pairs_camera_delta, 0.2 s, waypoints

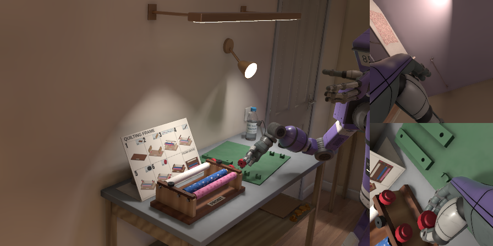R 265 179 1824, -62 46 -64, -30 61 73, 30, tips 15 24 124, 24 68 125, 6 68 125, -10 43 56. L 413 -122 1155, -98 -10 17, 20 -54 82, 96, tips 15 12 123, 21 -106 124, 4 -106 125, -13 -107 122. Base. Camera 805, 4 -95 -30

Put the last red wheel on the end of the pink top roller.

R: position x=-5 y=+23 z=-49 rotation rx=-10.1 ry=-1.0 rz=+6.7 grip=-15 thumb thumb_x=+2 thumb_y=+17 thumb_z=-5 index index_x=-1 index_y=-8 index_z=-2 middle middle_x=+0 middle_y=-9 middle_z=-3 ring ring_x=+0 ring_y=+0 ring_z=+0 | L: position x=+0 y=+0 z=+0 rotation rx=+0.0 ry=+0.1 rz=+0.0 | base forward=+0 left=+0 turn_left=+0.0
